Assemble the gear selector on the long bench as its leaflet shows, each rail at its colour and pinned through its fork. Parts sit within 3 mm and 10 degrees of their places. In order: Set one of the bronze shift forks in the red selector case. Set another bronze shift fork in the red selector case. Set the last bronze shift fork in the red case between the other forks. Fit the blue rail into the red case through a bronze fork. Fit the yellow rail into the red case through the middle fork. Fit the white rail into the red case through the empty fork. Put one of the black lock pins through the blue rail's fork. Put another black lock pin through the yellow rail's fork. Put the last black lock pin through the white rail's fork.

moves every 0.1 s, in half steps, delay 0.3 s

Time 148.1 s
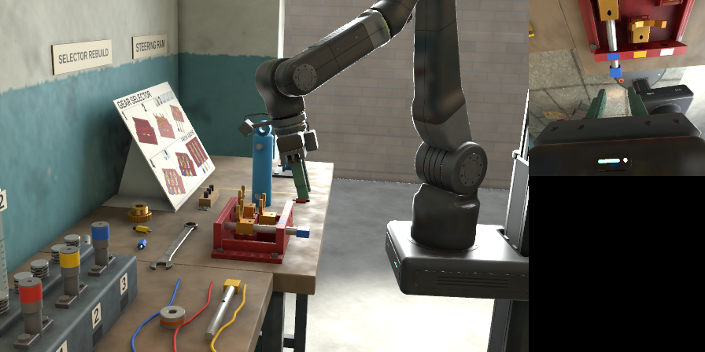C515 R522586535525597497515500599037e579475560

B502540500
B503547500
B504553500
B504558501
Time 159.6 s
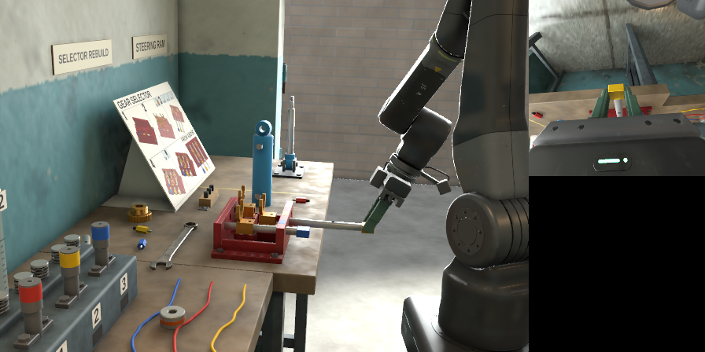C515 R555606543456590507485500401026e586472491

R438498508
R438496508
R441496507
R446496506
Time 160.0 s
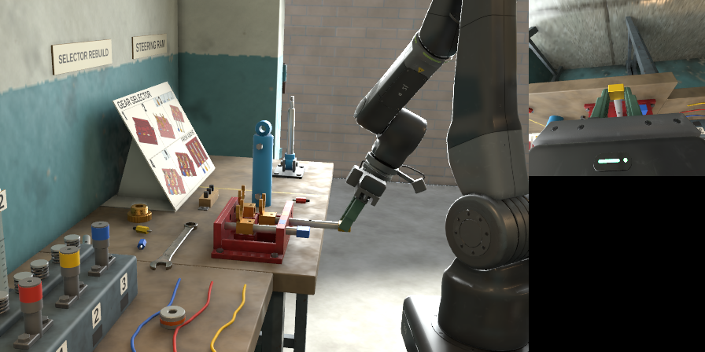C515 R542606545456590507484500401026e581473493

R456496505
R469496504
R480496501
R487496501
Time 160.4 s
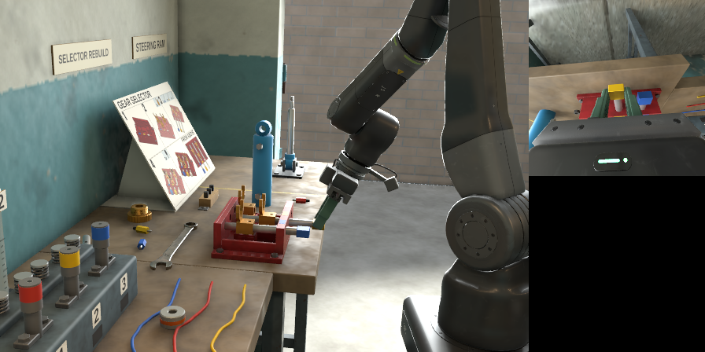C515 R529606547456590507484500401025e575474496

R493496500
hold
hold
R498500499502500501512
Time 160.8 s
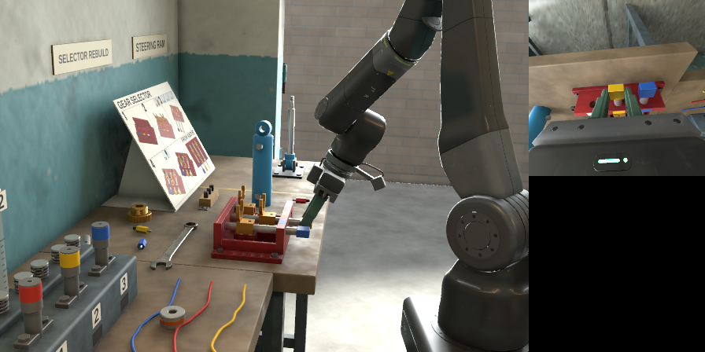C515 R523606548456590507484500401026e572475497

hold
hold
hold
hold
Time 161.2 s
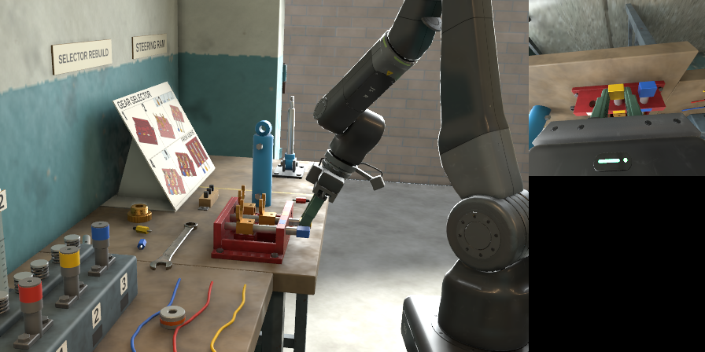C515 R523606548457590507485500401025e572475497

hold
R502498497
R504490498
R508482498498500499500
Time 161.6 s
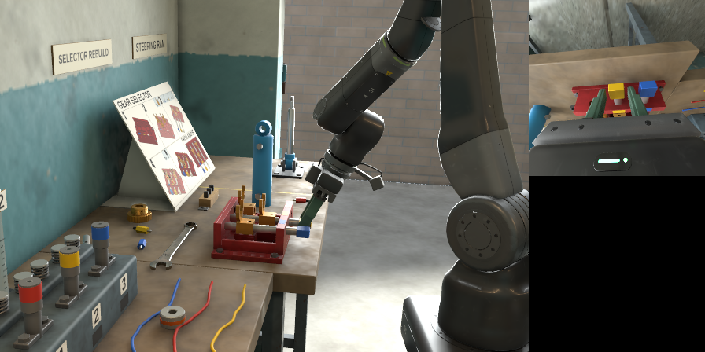C515 R523606548456590507484501401038e572475497

R509470496
R506456494500500500506
R488438485497504498500
R463428476492510495500
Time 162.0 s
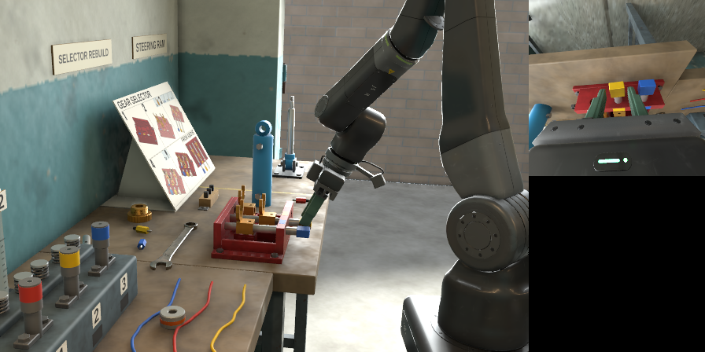C515 R524604548456590507484500401038e573475495

R432436469487518491500
R411454462481526488500
R397470460480528487500
R393482460480530487500
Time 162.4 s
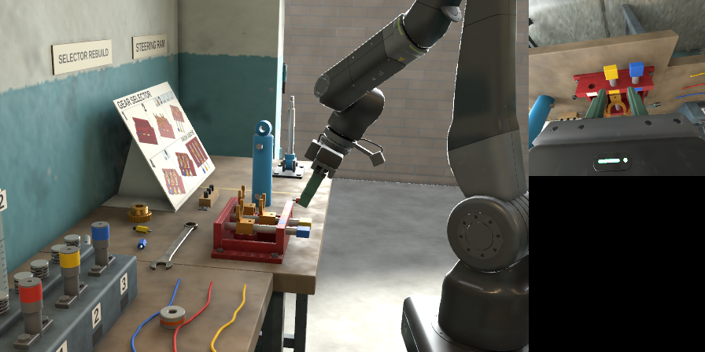C515 R521591545458591506481497402041e580472486

R391490459480530487500
R391494459481530485500
R392496462481530485500
R392496462483532486500
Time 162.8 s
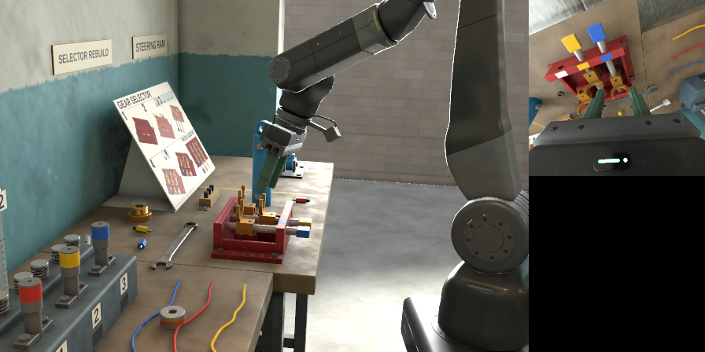C515 R499584536468595500460487409044e572473485

R393494460484532485500
R393494460485530483500
R393494460485530483500
R393496460486530481500
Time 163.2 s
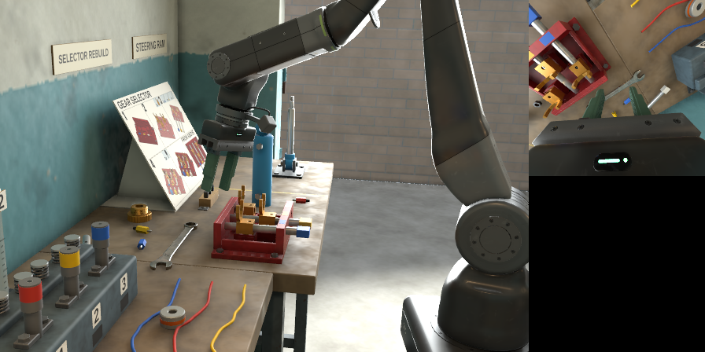C515 R475583528479598493438481423044e554479488

R394500461487530482500
R395510459489532484500
R400524460490532482500
R406544461491530480500
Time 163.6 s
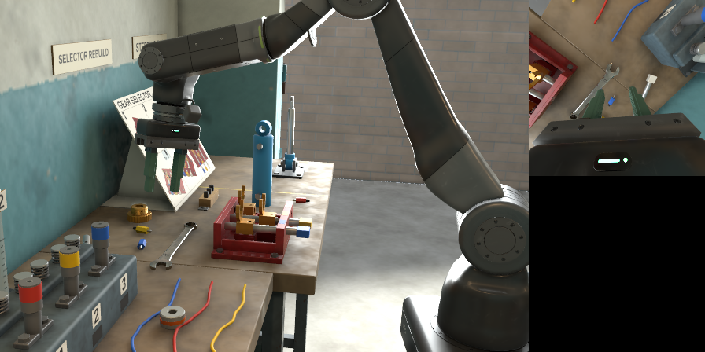C515 R450582519491599485420484442044e533490489

R423568465492526483500
R445584472493522486500
R471574482495514492500
R491558492
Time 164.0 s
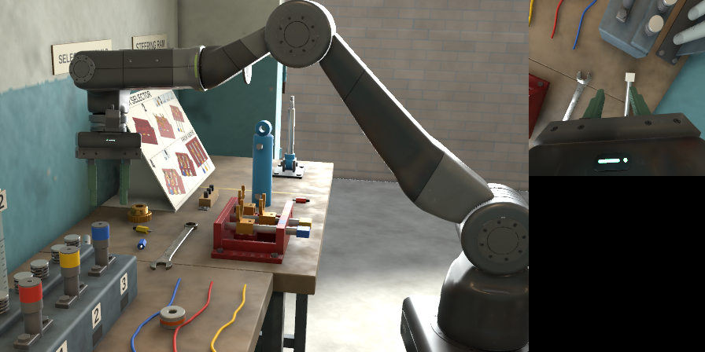C515 R428588510502598479407494464044e511510489

R500534496
R502520497500500500500
hold
hold
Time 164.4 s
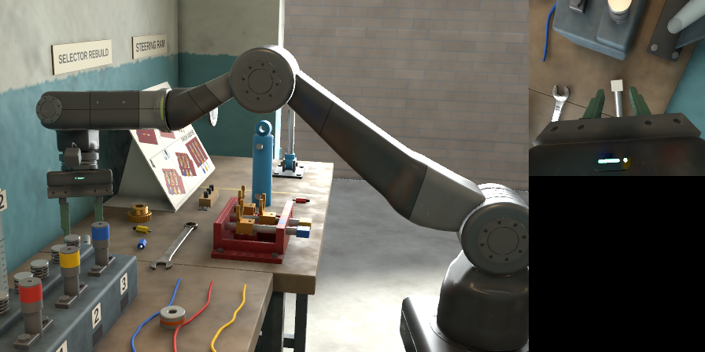C515 R420604506507597475403500474044e501524489

R502498501
hold
hold
hold
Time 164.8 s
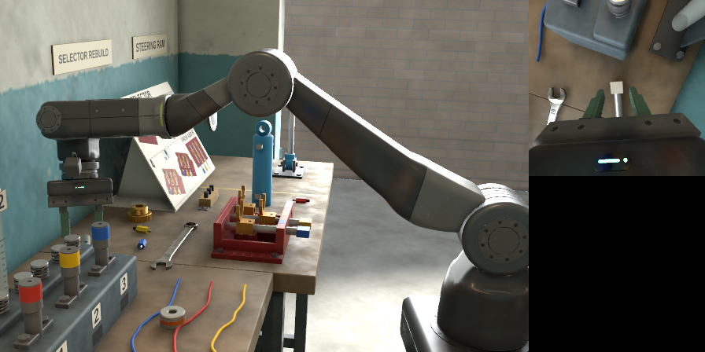C515 R420607506507597475403501474044e500525489

R502510497
R503524495
R503536495
R503538495499502502500
R503530495
R504516498
